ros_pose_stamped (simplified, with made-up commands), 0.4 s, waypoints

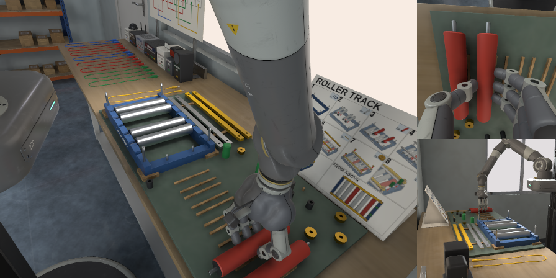R 551 -118 875, 0 0 -100, -33 94 0, 28, tips 0 -29 175, 30 23 178, 0 23 178, -30 23 178. Base. Camera 341 -391 1363, 24 78 -58, 97 -24 8
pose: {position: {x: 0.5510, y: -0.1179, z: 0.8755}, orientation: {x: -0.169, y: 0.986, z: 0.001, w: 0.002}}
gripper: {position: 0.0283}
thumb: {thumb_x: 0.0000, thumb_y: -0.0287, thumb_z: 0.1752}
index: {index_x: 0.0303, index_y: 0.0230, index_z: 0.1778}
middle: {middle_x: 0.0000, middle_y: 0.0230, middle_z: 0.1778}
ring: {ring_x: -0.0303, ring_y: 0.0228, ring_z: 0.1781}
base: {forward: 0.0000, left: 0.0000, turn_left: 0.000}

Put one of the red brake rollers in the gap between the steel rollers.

pose: {position: {x: 0.5468, y: -0.1086, z: 0.9399}, orientation: {x: -0.168, y: 0.986, z: 0.001, w: 0.003}}
gripper: {position: 0.0131}
thumb: {thumb_x: 0.0000, thumb_y: -0.0070, thumb_z: 0.1672}
index: {index_x: 0.0303, index_y: 0.0103, index_z: 0.1738}
middle: {middle_x: 0.0000, middle_y: 0.0116, middle_z: 0.1742}
ring: {ring_x: -0.0303, ring_y: 0.0106, ring_z: 0.1742}
base: {forward: 0.0002, left: 0.0000, turn_left: 0.000}
